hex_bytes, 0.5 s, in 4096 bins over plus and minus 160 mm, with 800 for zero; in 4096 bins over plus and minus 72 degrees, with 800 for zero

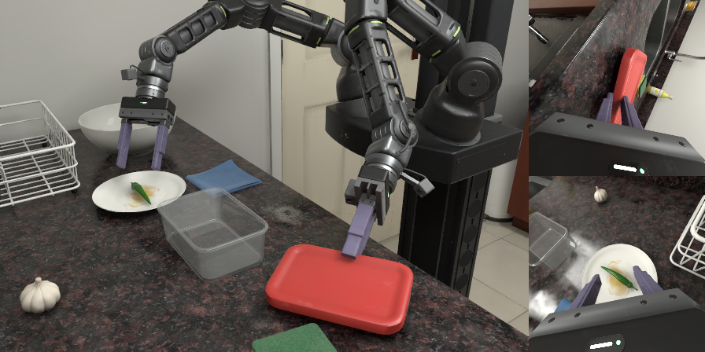R -281 417 980, -13 79 -60, -98 0 21, 70. L 132 460 680, -41 50 -76, -19 -86 -47, 19. Camera 492, -1 42 91, 100 2 0

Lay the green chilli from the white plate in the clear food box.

80080E81180A7FC8015D08087EF8068027F7808B0C
